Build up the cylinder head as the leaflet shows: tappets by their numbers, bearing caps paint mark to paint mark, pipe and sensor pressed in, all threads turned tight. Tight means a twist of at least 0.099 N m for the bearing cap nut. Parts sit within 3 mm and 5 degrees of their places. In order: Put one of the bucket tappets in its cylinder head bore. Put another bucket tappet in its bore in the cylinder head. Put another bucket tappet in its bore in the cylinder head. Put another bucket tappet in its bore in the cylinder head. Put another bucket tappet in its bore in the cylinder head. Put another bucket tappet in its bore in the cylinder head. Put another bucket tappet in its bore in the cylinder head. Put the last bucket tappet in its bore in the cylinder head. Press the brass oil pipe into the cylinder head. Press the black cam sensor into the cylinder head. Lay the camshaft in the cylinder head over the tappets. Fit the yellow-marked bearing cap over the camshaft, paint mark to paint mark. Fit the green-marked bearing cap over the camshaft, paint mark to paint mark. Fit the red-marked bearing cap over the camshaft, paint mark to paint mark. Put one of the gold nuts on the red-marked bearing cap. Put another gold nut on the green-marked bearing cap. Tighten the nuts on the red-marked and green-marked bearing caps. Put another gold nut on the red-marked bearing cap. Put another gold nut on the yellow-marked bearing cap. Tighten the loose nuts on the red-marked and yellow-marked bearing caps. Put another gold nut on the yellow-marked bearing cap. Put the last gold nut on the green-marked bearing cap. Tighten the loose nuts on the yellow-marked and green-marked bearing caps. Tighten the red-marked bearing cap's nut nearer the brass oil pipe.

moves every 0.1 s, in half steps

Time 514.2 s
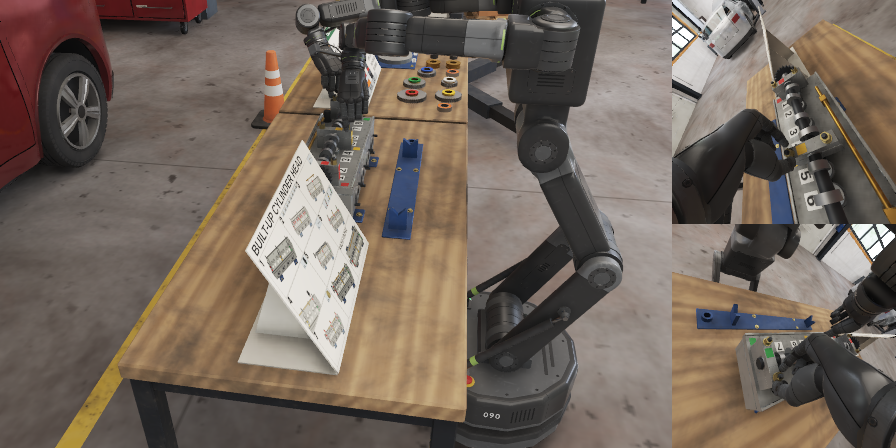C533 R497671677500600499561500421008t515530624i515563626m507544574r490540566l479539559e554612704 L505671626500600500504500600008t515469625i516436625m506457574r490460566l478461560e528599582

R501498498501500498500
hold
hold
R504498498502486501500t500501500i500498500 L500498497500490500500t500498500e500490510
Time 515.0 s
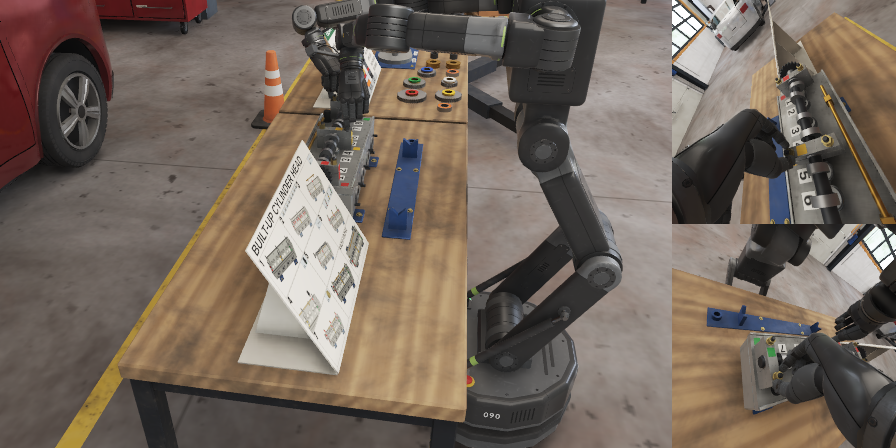C533 R497671677500600500569500428005t515533625i515562626m507544574r490540566l479539559e551611699 L505671626500600500496500600003t515467625i516440625m506457574r490460566l478461560e528597583

R503498500500512500500t501507498i502488497m500500498r500500498l500500499 L503498497500512500500i501505500
R503500500500544500500t501513496i503483495m500500497r500500497l500500497 L501498498500546500500t500498499i500501499
R503498500502578501500t501514495m500500497e546504599 L501498498500580500500t501490498i501506498m500500499r500500499l501500499e499468476
R503498503500596500500t501515494i502485494m500500497r500500497l501500497 L501498498500596500500t501484495i502512495m500500497r500500497l501500497
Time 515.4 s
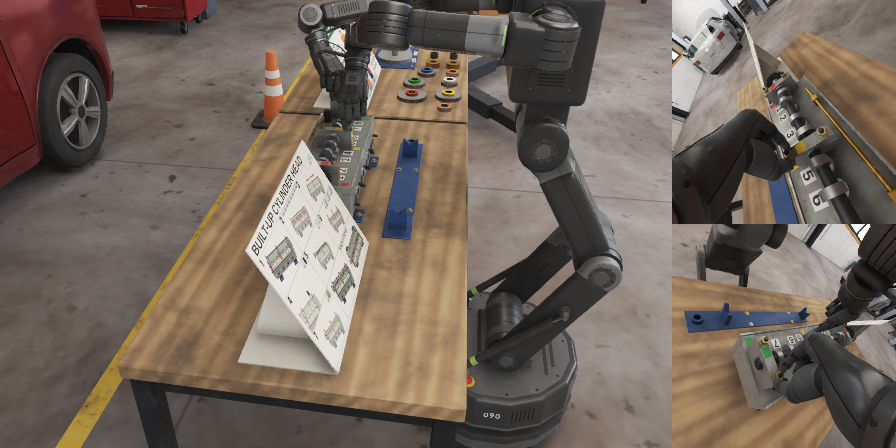C533 R497671677500600500552500415001t515535624i516558625m507544572r490540564l479539557e557612710 L505671626500600500519500598003t515468624i516442625m506457574r490460566l478461560e527594580

R502498501499600502500t502516494i502484494m500500497r500500497 L501496498500600500500t501481494i503516494
R501498498499598502500t504515495m500500497l500501498e569494589 L500498497500600500500m500500497r500500497l501500497
R501496498499598502500m500500497r500500497l500500498 L500498497502598501500m500500497r500500497l501500498e496484432
R501496498499592502500 L500498497502592501500m500500497l500500498
